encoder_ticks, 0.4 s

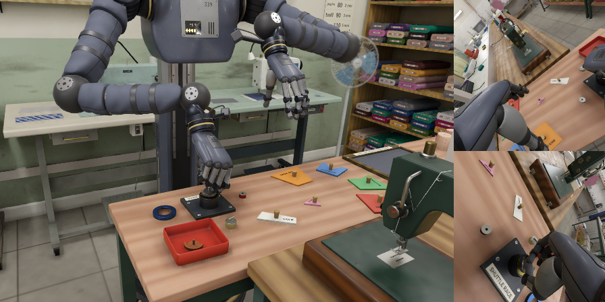R joints 35 32 -58 104 17 -76 33, 523 -138 45, 1 -25 -97, 94 34 -8, 0, tips 18 37 106, 19 52 108, 7 44 68, -10 41 60, -22 40 54. L joints 66 34 -76 126 37 -98 81, 466 76 213, 0 0 -100, -100 0 0, 96, tips 15 12 123, 21 -106 124, 4 -106 125, -13 -107 122, -28 -104 102. Torso joints 754. Camera 1187 -439 434, -83 43 -36, 44 90 4
2443,2413,1386,3227,2239,1183,2427,0,18,37,106,19,52,108,7,44,68,-10,41,60,-22,40,54,2797,2438,1188,3486,2465,931,2973,96,15,12,123,21,-106,124,4,-106,125,-13,-107,122,-28,-104,102,754

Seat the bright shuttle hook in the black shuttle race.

2461,2388,1354,3212,2201,1132,2409,0,18,39,105,20,50,107,7,44,68,-10,41,60,-21,40,54,2797,2437,1188,3486,2464,930,2973,96,15,12,123,21,-106,124,4,-106,125,-13,-107,122,-28,-104,102,754
